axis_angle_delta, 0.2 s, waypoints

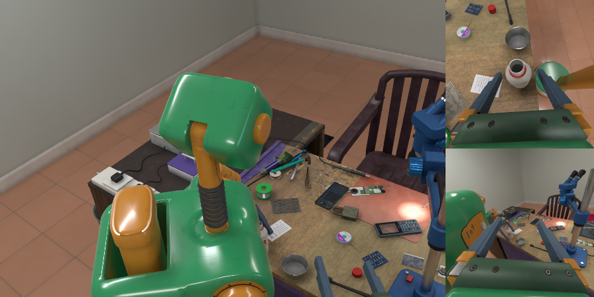R 266 -73 349, 8 99 -11, 96 -10 -25, 80. L 164 289 48, 44 -45 -77, -71 -70 1, 80. Camera 51 -585 1018, 4 81 -59, 99 -11 -9

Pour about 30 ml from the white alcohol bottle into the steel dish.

right position: 0.0 0.0 0.0; rotation: 0.83 -0.43 0.37 0.1
left position: 0.4 -0.2 -0.4; rotation: 0.71 0.02 0.70 0.2
